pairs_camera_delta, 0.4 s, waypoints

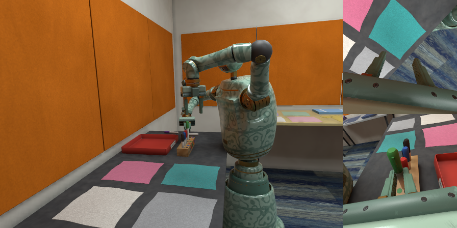R 107 103 1505, -3 53 -85, -100 4 6, 16. L 106 -12 1067, 5 98 19, 98 -8 16, 60. Base. Camera 493, -5 -98 -17

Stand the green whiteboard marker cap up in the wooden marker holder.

R: position x=-3 y=+5 z=+8 grip=-16 | L: position x=+0 y=+0 z=+0 | base forward=+0 left=+0 turn_left=+0.0
